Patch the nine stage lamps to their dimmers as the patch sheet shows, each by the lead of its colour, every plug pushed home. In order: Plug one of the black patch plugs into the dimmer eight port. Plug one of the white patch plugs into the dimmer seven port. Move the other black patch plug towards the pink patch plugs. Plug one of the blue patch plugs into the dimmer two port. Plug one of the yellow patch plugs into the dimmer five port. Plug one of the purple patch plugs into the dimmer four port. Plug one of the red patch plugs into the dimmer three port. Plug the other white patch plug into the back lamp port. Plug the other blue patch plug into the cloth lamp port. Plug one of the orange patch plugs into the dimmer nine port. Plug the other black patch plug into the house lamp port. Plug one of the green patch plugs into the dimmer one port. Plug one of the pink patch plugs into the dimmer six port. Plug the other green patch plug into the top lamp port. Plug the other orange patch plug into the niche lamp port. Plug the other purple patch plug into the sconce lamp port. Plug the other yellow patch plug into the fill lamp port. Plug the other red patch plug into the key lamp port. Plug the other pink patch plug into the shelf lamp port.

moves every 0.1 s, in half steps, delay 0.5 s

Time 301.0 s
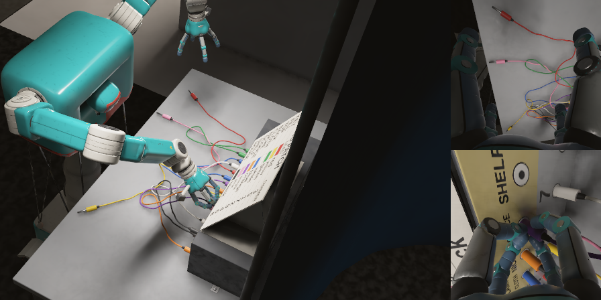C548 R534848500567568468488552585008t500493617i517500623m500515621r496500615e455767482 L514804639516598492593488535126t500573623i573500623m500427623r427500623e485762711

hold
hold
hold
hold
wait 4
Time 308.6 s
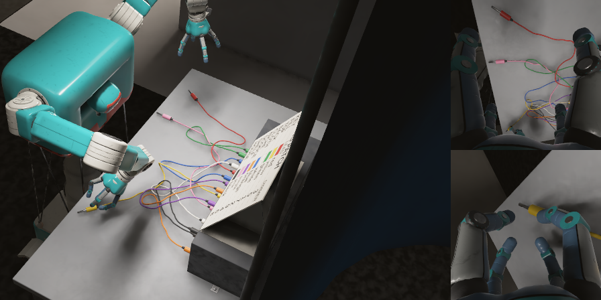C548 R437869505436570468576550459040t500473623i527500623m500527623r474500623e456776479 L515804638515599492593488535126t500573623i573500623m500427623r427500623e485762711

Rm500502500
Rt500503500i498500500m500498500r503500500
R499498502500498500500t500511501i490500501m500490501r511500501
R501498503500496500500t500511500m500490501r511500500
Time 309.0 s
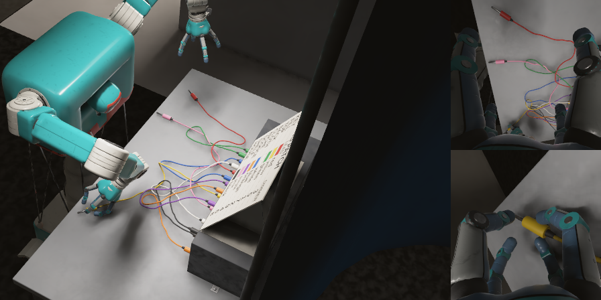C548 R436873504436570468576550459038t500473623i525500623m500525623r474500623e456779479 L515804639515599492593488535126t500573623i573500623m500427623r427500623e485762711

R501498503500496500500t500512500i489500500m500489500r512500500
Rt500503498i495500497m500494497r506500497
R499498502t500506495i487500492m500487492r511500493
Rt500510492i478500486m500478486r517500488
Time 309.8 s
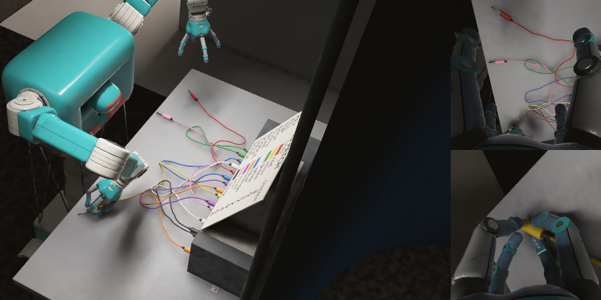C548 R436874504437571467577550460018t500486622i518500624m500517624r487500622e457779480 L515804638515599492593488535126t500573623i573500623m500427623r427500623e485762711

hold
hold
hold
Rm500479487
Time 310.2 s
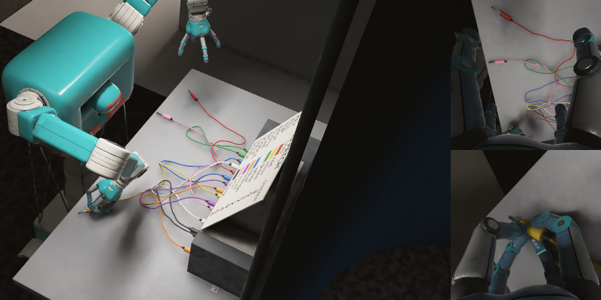C548 R436874504437571467577550460009t500493618i517500622m500515622r495500616e457779480 L515804638515599492593488535126t500573623i573500623m500427623r427500623e485762711

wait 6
R500470500e497474503
R502442501
R506418502
R507410505
R505438504
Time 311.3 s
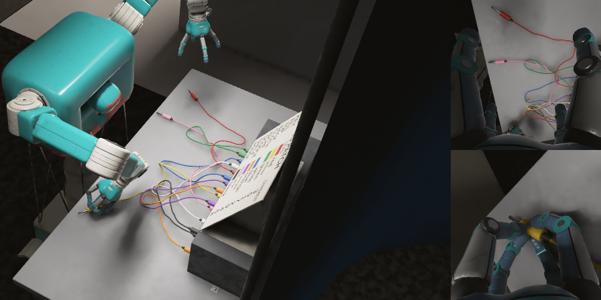C548 R436874504437571467577550460009t500493618i517500622m500515622r495500616e457779480 L515804638515599492593488535126t500573623i573500623m500427623r427500623e485762711

R501476503
hold
hold
hold
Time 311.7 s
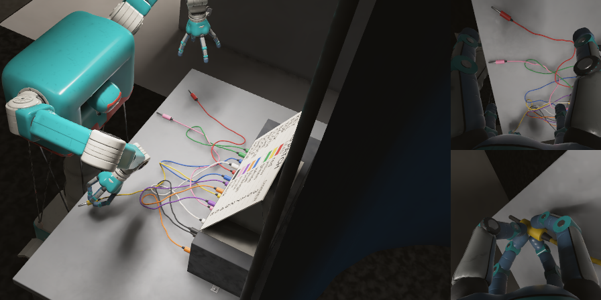C548 R437859505438571467577550460009t500493618i517500622m500515622r495500616e453766478 L515804638515599492593488535126t500573623i573500623m500427623r427500623e485761711

hold
B500500509
B501500525
B501500543
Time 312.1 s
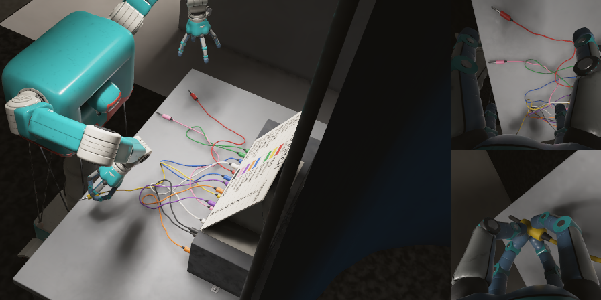C548 R438856505437571467577550460009t500493618i517500622m500515622r495500616e452765478 L515804638515599492593488535126t500573623i573500623m500427623r427500623e485761711

R499496502500498500500 L497498503 B501501555
R502496501 L498498504 B501503560
B501505558
B501506549
B501508534
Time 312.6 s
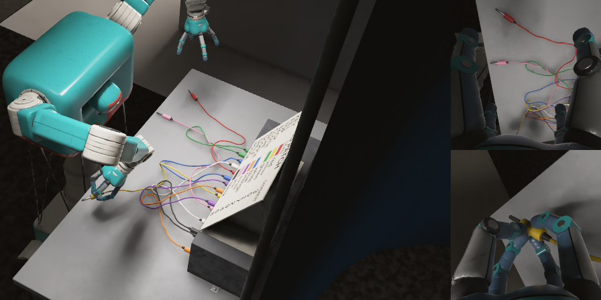C548 R444856507440571462580550467009t500493618i517500622m500515622r495500616e459765480 L510804646516599494590488543126t500573623i573500623m500427623r427500623e477761715

L501498498 B501509514
R498498499 L502498496
hold
hold
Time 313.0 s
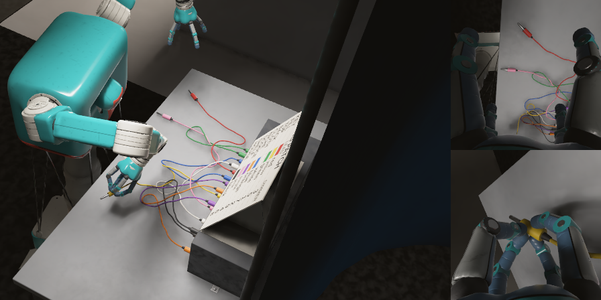C548 R456856511447571453584550479009t500493618i517500622m500515622r495500616e476765488 L500804659517599496583488555126t500573623i573500623m500427623r427500623e455762722

hold
hold
hold
hold
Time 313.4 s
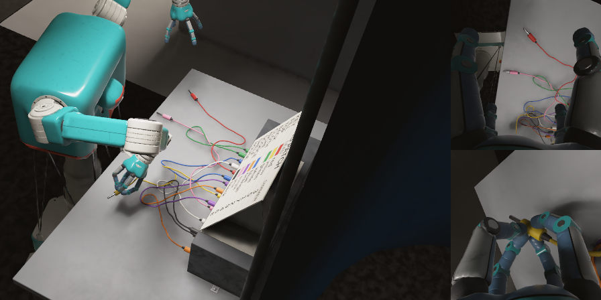C548 R458856512448571452585550482009t500493618i517500622m500515622r495500616e479765490 L499805660517599497581488557126t500573623i573500623m500427623r427500623e452761723

B500500500
R503484503
R512446512500498500500
R526412520500492500500
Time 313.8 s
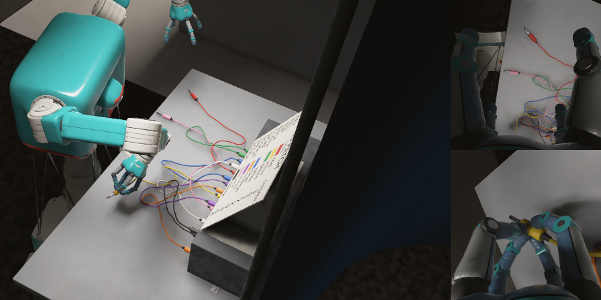C548 R458856512448571452585550482009t500493618i517500622m500515622r495500616e478765490 L499805660517599497581488557126t500573623i573500623m500427623r427500623e452761723

R534400528500482500500
R535404535500472500500
R539414541500464500500e487450545
R546422544500460500500e490458552
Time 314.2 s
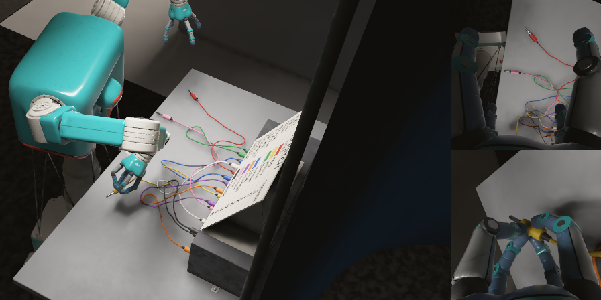C548 R460849513449571451585550483009t500493618i517500622m500515622r495500616e477762490 L498805660517599497581488557126t500573623i573500623m500427623r427500623e451761723

R552432546500458500500
R555442548500456500500
R559452550498454499500e498480560
R560460552498454499500e489472570
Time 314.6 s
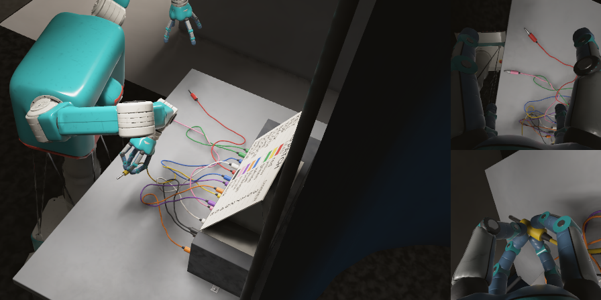C548 R467832520459571443587550499009t500493618i517500622m500515622r495500616e473750496 L498805660517599497581488557126t500573623i573500623m500427623r427500623e452761723

R562468553500454500500e492480564
R562474553500452500500
R565480552500450500500e493492551
R566488553501450498500e490490552
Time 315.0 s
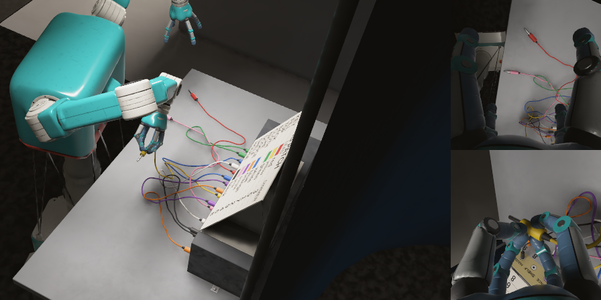C548 R483819531482571432581550530009t500493618i517500622m500515622r495500616e472744507 L499805660517599497581488557126t500573623i573500623m500427623r427500623e452761723

R566492553501452498500e497500542
R567498551501452498500e504512530
R568506549500452500500e509518526
R568510549500452500500
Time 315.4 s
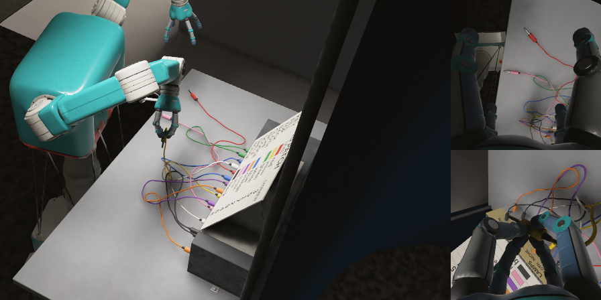C548 R496814541503570429568551554009t500493618i517500622m500515622r495500616e471741520 L499805660517599497581488557126t500573623i573500623m500427623r427500623e452761723

R568514549501452498500
R569520547501454498500e518534508
R570526545501456498500
R570532545501456498500
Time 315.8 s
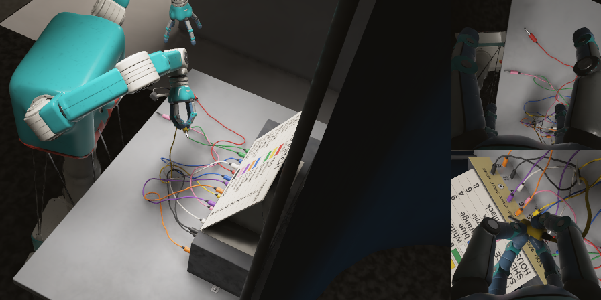C548 R513815553531570436541551576009t500493618i517500622m500515622r496500616e472743528 L499805660517599497581488557126t500573623i573500623m500427623r427500623e452761723

R570538544501456498500e529554493
R568546538501460498500
R569556532503468499500
R568564529500476500500e521574511
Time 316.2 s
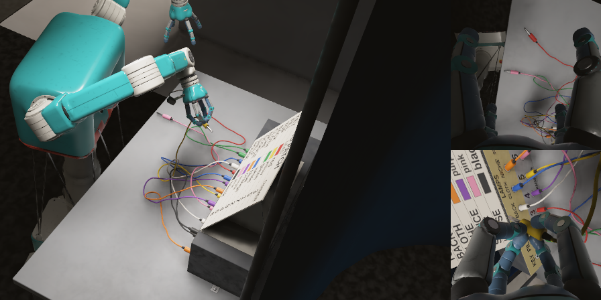C548 R527820562549570448517551585009t500493618i517500622m500515622r496500616e476750531 L499805660517599497581488557126t500573623i573500623m500427623r427500623e452762723

R560570524500486500500e523594512
R549570513e520602509
R534558502e511578505
R519540497e506548507
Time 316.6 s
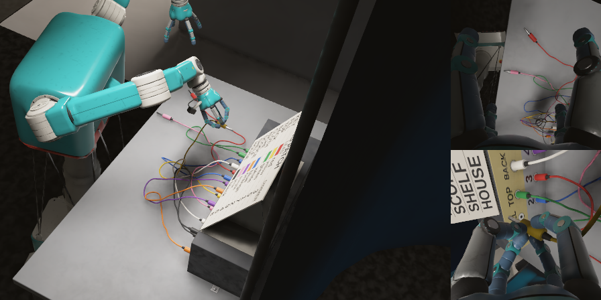C548 R543830571562570464492550586009t500493618i517500622m500515621r496500616e481762531 L499805660517599497581488557126t500573623i573500623m500427623r427500623e452761723

R507518499 L497498501
hold
R497498501
hold
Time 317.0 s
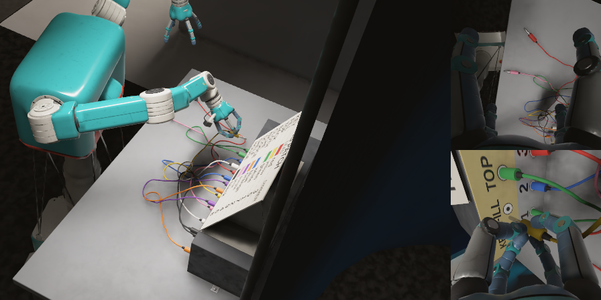C548 R554845574563570468487551585009t500493618i517500622m500515621r496500616e485782534 L499805660517599497581488557126t500573623i573500623m500427623r427500623e452762723

hold
hold
hold
hold
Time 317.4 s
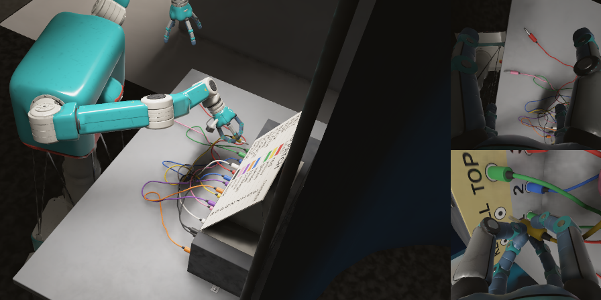C548 R555848574564570468487551585009t500493618i517500622m500515621r496500616e485784534 L499805660517599497581488557126t500573623i573500623m500427623r427500623e452761723

R515494496502502501500
R527492492
R524494491
R514494493e503514499
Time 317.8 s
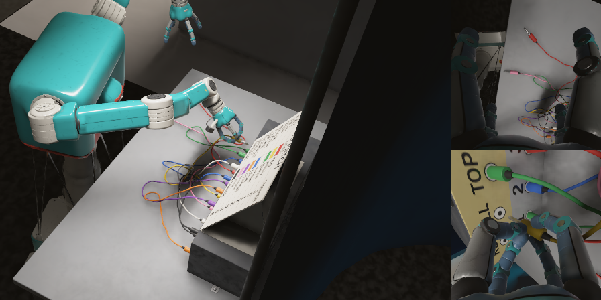C548 R555848574564570468487551585009t500493618i517500622m500515621r496500616e485784534 L499805660517599497581488557126t500573623i573500623m500427623r427500623e452761723

R509494495e503516497
R508496497e501512498
R509496495e502510501
R506496496e501504503
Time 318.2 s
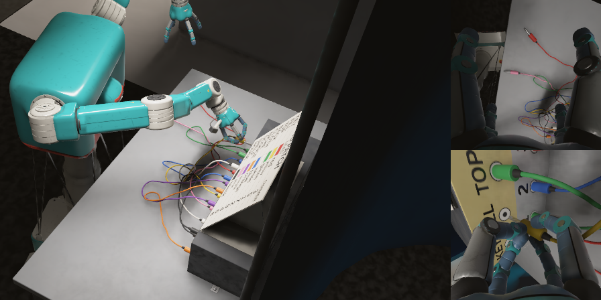C548 R559848572563571468487550586009t500493618i517500622m500515621r496500616e485786534 L499805660517599497581488557126t500573623i573500623m500427623r427500623e452761723

R503496499500500500500e499500502
hold
hold
R500494500
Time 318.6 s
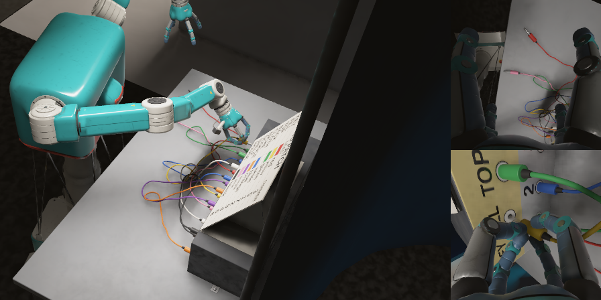C548 R562848571563571468487550586009t500493618i517500622m500515621r496500616e485789534 L499805660517599496581488557126t500573623i573500623m500427623r427500623e452762723

hold
hold
hold
hold
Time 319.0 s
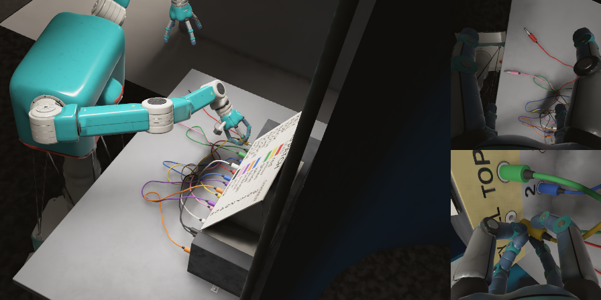C548 R562848571563571468487550586009t500493618i517500622m500515621r496500616e485789534 L499805660517599497581488557126t500573623i573500623m500427623r427500623e452761723

hold
hold
Ri476500485m500478486r509500494
Rt500509494i471500480m500474482r513500490
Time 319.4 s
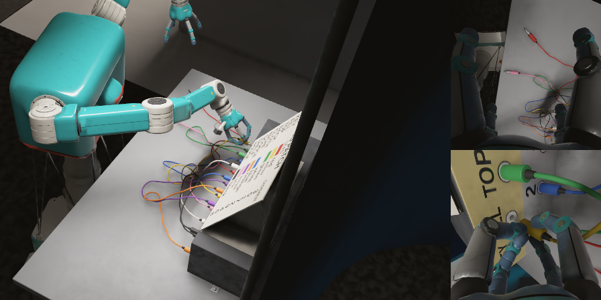C548 R562848571563571468487550586009t500493618i517500622m500515621r496500616e485789534 L499805660517599497581488557126t500573623i573500623m500427623r427500623e452761723

Rm500473481e502518494
Rt500509494r514500490
R503498497e501524492
R509496493r513500491e501518494
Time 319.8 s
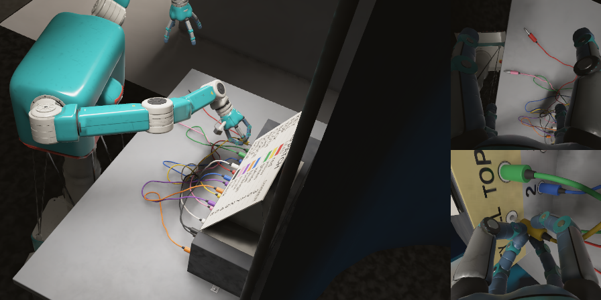C548 R562848571563571468487550586009t500493618i517500622m500515621r496500616e485789534 L499805660517599497581488557126t500573623i573500623m500427623r427500623e452761723

R516498487t500509494e502514501
R524496484
R528498481
R528498481
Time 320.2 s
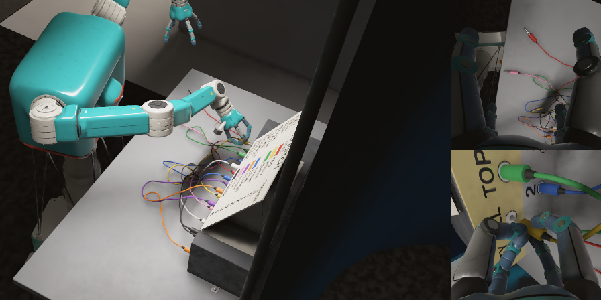C548 R562847571563571468487550586008t500493617i517500622m500514621r496500615e486792533 L499805660517599497581488557126t500573623i573500623m500427623r427500623e452761723

R530496480
R525498483
R519498486
Rm500474482
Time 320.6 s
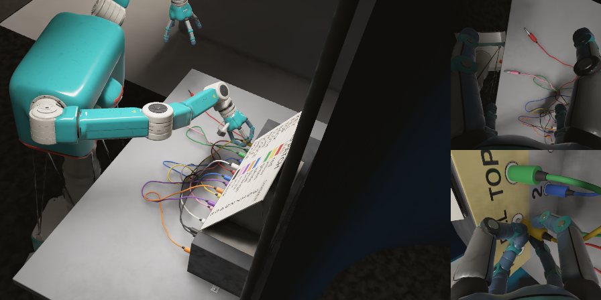C548 R565848569563571469486550586008t500493617i518500622m500514621r496500615e485794533 L498805660517598496581488557126t500573623i573500623m500427623r427500623e452762723

hold
hold
hold
hold
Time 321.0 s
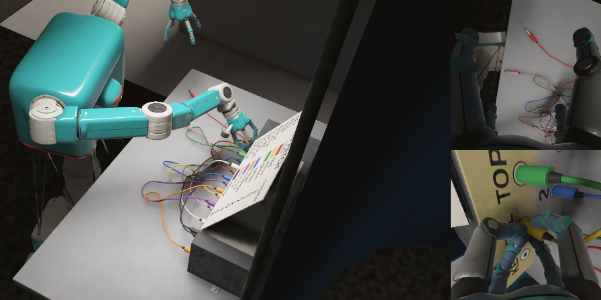C548 R568848568563572469486549586008t500493617i518500622m500514621r497500615e485795535 L498804660517598496581488557126t500573623i573500623m500427623r427500623e452762723

hold
hold
hold
hold
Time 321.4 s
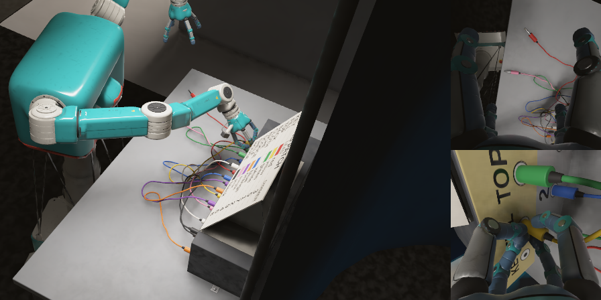C548 R568848568562572469486549586008t500493617i518500622m500514621r497500615e485795535 L498805660517598496581488557126t500573623i573500623m500427623r427500623e452762723

hold
hold
hold
hold
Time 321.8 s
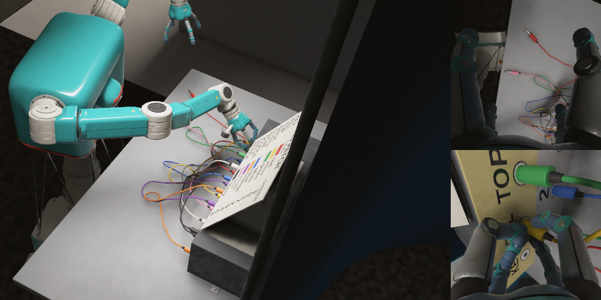C548 R568848568562572469486549586008t500493617i518500622m500514621r497500615e485795535 L498805660517598496581488557126t500573623i573500623m500427623r427500623e452762723

hold
hold
hold
hold
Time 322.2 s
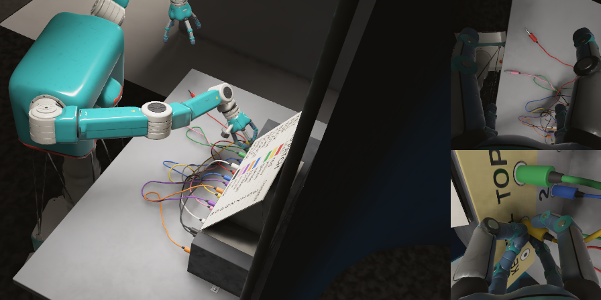C548 R568848568562572469486549586008t500493617i518500622m500514621r497500615e485795535 L498805660517598496581488557126t500573623i573500623m500427623r427500623e452762723

hold
hold
hold
hold
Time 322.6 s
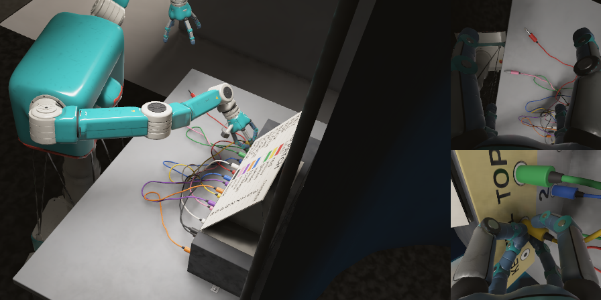C548 R568848568562572469486549586008t500493617i518500622m500514621r497500615e485795535 L498805660517598496581488557126t500573623i573500623m500427623r427500623e452762723

hold
hold
hold
hold
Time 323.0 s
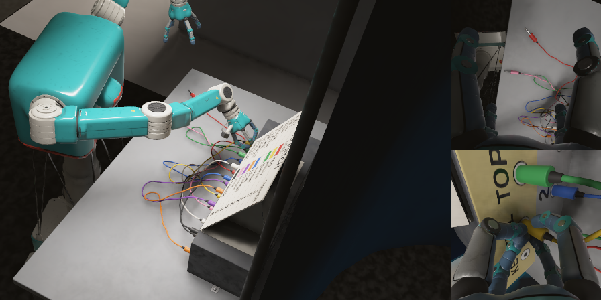C548 R568848568562572469486549586008t500493617i518500622m500514621r497500615e485795535 L498805660517598496581488557126t500573623i573500623m500427623r427500623e452762723

hold
hold
hold
hold
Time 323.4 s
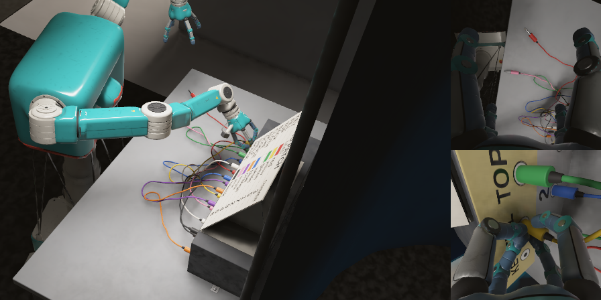C548 R568848568562572469486549586008t500493617i518500622m500514621r497500615e485795535 L498805660517598496581488557126t500573623i573500623m500427623r427500623e452762723

hold
hold
hold
hold
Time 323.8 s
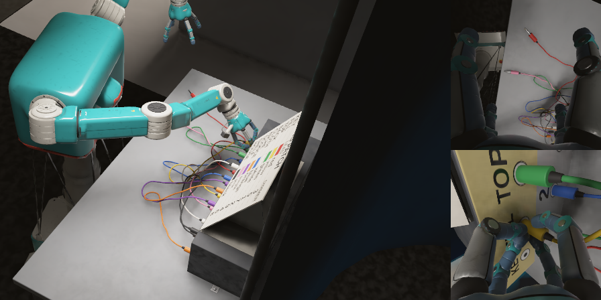C548 R568848568562572469486549586008t500493617i518500622m500514621r497500615e485795535 L498805660517598496581488557126t500573623i573500623m500427623r427500623e452762723

hold
hold
hold
hold
